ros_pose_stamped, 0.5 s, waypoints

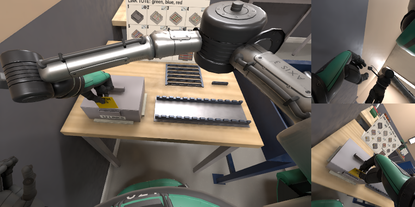R 401 105 148, 0 -16 -99, 96 -29 4, 0, tips 15 41 124, 24 53 125, 6 54 125, -9 41 57, -20 39 53. L 205 245 193, 65 -45 61, -16 -87 -46, 21, tips 15 -29 124, 21 -64 126, 4 -65 125, -12 -65 122, -28 -67 110. Base. Head -10 49. Camera 114 -13 482, 58 -11 -81, -17 -99 1
right_pose: {position: {x: 0.4006, y: 0.1052, z: 0.1476}, orientation: {x: 0.802, y: 0.593, z: -0.048, w: 0.061}}
right_gripper: {position: 0.0000}
right_thumb: {thumb_x: 0.0151, thumb_y: 0.0408, thumb_z: 0.1243}
right_index: {index_x: 0.0243, index_y: 0.0527, index_z: 0.1254}
right_middle: {middle_x: 0.0064, middle_y: 0.0539, middle_z: 0.1251}
right_ring: {ring_x: -0.0094, ring_y: 0.0414, ring_z: 0.0573}
right_little: {little_x: -0.0204, little_y: 0.0388, little_z: 0.0534}
left_pose: {position: {x: 0.2049, y: 0.2449, z: 0.1926}, orientation: {x: -0.358, y: 0.253, z: -0.898, w: 0.010}}
left_gripper: {position: 0.0208}
left_thumb: {thumb_x: 0.0151, thumb_y: -0.0289, thumb_z: 0.1243}
left_index: {index_x: 0.0210, index_y: -0.0645, index_z: 0.1256}
left_middle: {middle_x: 0.0041, middle_y: -0.0650, middle_z: 0.1254}
left_ring: {ring_x: -0.0124, ring_y: -0.0653, ring_z: 0.1217}
left_little: {little_x: -0.0278, little_y: -0.0674, little_z: 0.1096}
base: {forward: 0.0000, left: 0.0000, turn_left: 0.000}
head: {pan: -0.168, tilt: 0.850}

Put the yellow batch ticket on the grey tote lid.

right_pose: {position: {x: 0.4003, y: 0.1055, z: 0.1358}, orientation: {x: 0.801, y: 0.593, z: -0.053, w: 0.060}}
right_thumb: {thumb_x: 0.0161, thumb_y: 0.0518, thumb_z: 0.1208}
right_index: {index_x: 0.0223, index_y: 0.0463, index_z: 0.1233}
right_middle: {middle_x: 0.0058, middle_y: 0.0496, middle_z: 0.1231}
right_ring: {ring_x: -0.0095, ring_y: 0.0410, ring_z: 0.0575}
right_little: {little_x: -0.0198, little_y: 0.0387, little_z: 0.0537}
left_pose: {position: {x: 0.2050, y: 0.2448, z: 0.1927}, orientation: {x: -0.358, y: 0.254, z: -0.898, w: 0.010}}
left_thumb: {thumb_x: 0.0152, thumb_y: -0.0290, thumb_z: 0.1244}
left_little: {little_x: -0.0278, little_y: -0.0673, little_z: 0.1096}
